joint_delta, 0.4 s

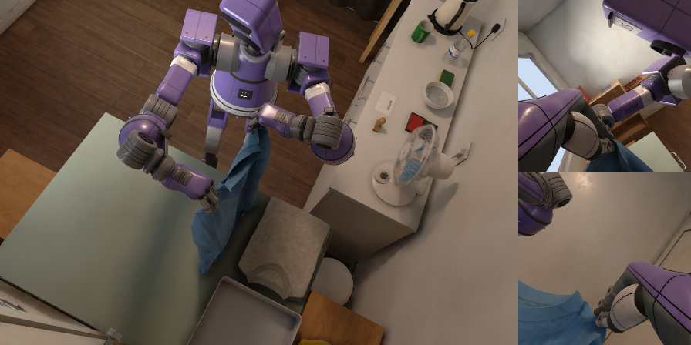R joints 105 13 -17 48 83 -87 -36, 594 -61 1438, 22 53 -82, 31 76 57, 0, tips 14 39 125, 22 48 125, 6 49 127, -12 47 122. L joints 103 20 -29 82 124 -101 -24, 351 27 1436, -13 -36 -92, 31 87 -38, 0, tips 15 -40 125, 21 -51 126, 5 -51 126, -13 -47 122. Torso joints 522. Base. Camera 941 -74 2426, -41 11 -91, -10 98 16

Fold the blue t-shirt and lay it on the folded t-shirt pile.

R435553514586518454508500t505538480i497480490m499487493r500501500 L455476471580459552519501t505464480i498523488m499511493r500499500 B500500500
